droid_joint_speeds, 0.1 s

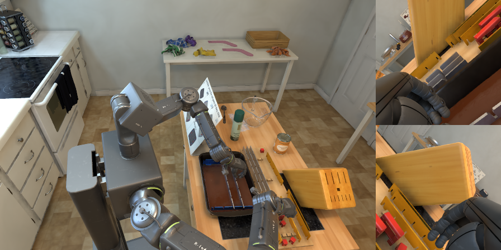R joints 114 62 -122 116 51 -50 70, 561 -254 1063, 17 1 -99, 99 3 17, 13, tips 12 27 104, 20 52 105, 5 52 105, -8 33 55, -18 33 50. L joints 99 22 -117 108 45 -61 95, 530 7 981, 8 -1 -100, -98 19 -8, 5, tips 13 -31 104, 20 -49 105, 5 -49 104, -9 -33 56, -18 -33 50. Torso joints 777. Base. Camera 41 -575 1894, 27 72 -64, 94 -33 3

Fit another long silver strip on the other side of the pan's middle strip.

[-0.02, -0.01, 0.00, -0.01, -0.01, 0.01, 0.01, 0.84, 0.000, 0.000, 0.000, 0.000, 0.000, 0.000, 0.000, 0.000, 0.000, 0.000, 0.000, 0.000, 0.000, 0.000, 0.000, 0.03, -0.07, -0.08, -0.88, 0.64, 0.59, -0.86, 1.00, 0.013, -0.085, -0.034, -0.008, 0.043, -0.018, 0.000, 0.045, -0.018, 0.001, 0.000, -0.017, 0.002, 0.000, -0.011, 0.006, 0.000, 0.000, 0.00]
